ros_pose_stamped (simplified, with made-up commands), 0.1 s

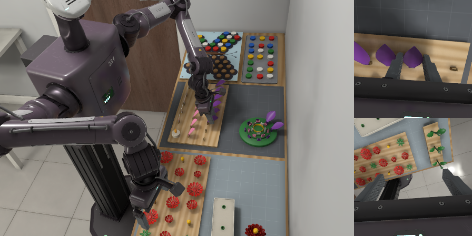R 441 -308 378, 0 0 -100, 0 -100 0, 110. L 367 312 53, 25 4 -97, 18 -98 0, 37. Base. Camera 756 -654 1191, -35 59 -73, 91 40 -11
right_pose: {position: {x: 0.4411, y: -0.3081, z: 0.3778}, orientation: {x: -1.000, y: 0.000, z: 0.001, w: 0.000}}
right_gripper: {position: 0.1100}
left_pose: {position: {x: 0.3669, y: 0.3115, z: 0.0534}, orientation: {x: -0.988, y: -0.091, z: -0.125, w: 0.011}}
left_gripper: {position: 0.0366}
base: {forward: 0.0000, left: 0.0000, turn_left: 0.000}

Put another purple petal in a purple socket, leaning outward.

right_pose: {position: {x: 0.4410, y: -0.3081, z: 0.3778}, orientation: {x: -1.000, y: 0.000, z: 0.001, w: 0.000}}
left_pose: {position: {x: 0.3670, y: 0.3110, z: 0.0526}, orientation: {x: -0.988, y: -0.091, z: -0.126, w: 0.011}}
left_gripper: {position: 0.0326}
